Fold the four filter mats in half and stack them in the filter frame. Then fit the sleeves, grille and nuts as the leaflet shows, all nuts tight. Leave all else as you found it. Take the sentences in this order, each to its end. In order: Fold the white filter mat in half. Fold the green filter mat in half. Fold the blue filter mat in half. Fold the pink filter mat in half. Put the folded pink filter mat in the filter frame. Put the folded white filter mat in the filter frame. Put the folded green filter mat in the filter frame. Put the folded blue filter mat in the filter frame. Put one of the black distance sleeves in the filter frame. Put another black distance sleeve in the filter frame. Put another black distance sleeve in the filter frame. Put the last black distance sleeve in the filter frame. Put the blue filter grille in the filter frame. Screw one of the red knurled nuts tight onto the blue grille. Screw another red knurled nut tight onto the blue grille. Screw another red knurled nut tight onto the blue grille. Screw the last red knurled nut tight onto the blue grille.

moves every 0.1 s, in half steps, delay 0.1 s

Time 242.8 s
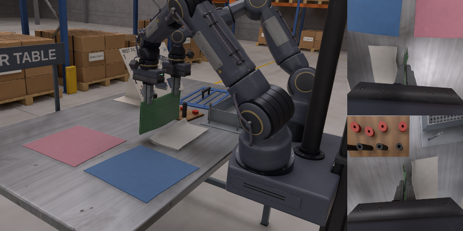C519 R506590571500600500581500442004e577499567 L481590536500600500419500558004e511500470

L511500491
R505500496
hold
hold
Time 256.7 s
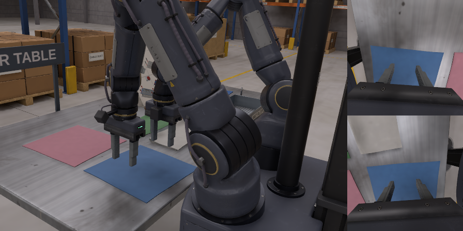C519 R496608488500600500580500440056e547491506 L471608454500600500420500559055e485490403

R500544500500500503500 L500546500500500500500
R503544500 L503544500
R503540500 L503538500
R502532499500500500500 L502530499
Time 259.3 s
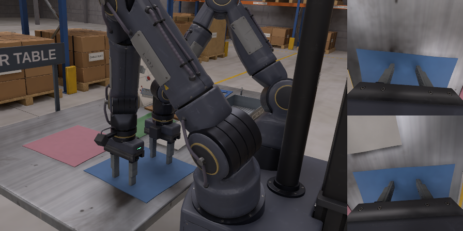C519 R496622489500600500580500440056e535498505 L471622454500600500420500559055e478497414

R502502499
hold
R503502500500500500503
R503504500
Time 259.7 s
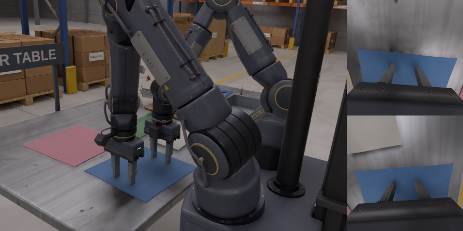C519 R496622488500600500580500440048e535498505 L471622454500600500420500559050e479497413

R502504499500500500497 L503502500499500498494
hold
R503502500 L502504499
R503502500500500500492
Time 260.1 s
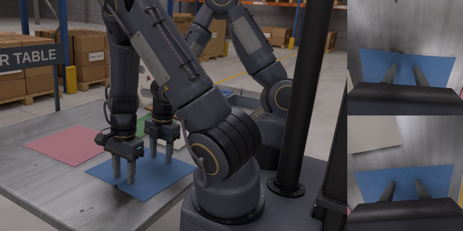C519 R496622488500600500580500440051e535498505 L471622455501600500420501559044e478497414

hold
L502502499
R502504499500500500496 L502502499500500500495
hold
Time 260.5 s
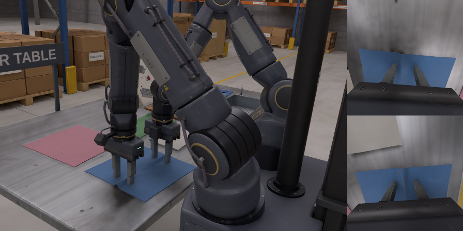C519 R496622489500600500580500440040e535498505 L471622454501600500420501559044e478497413

L502504499
R502502499
R502502499501500502494 L503502498500500500495
hold
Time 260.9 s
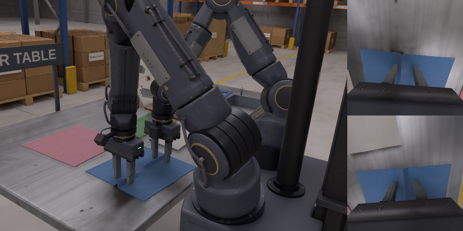C519 R496622488500600500580500440034e535498505 L471622455500600500420500559035e478497413

R503504500 L503504498
hold
R503502500500500500495 L502504499500500500494
hold
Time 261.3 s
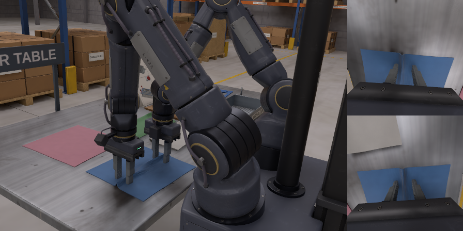C519 R496622488499600500580501440030e535498504 L471622454500600500420500560029e478497413

hold
R502504499
R502504499500500500495 L502502499499500498495
hold
L502504499
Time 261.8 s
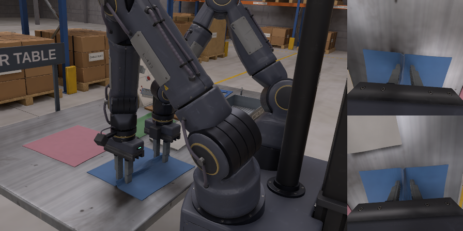C519 R496622488499600500580501440025e535498504 L471622455501600500420501560024e478497413

hold
R503502500500500500494 L503504498500500500494
hold
R503504500
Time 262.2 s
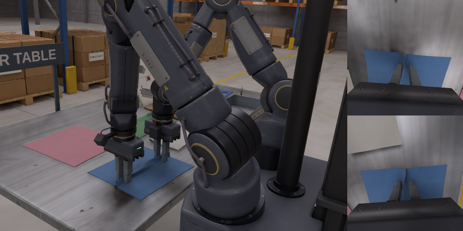C519 R496622488499600500580500440019e535498505 L471622455501600500420500560019e478497413

hold
R503504500500500500494 L502502499500500500495
L502504499
hold
hold
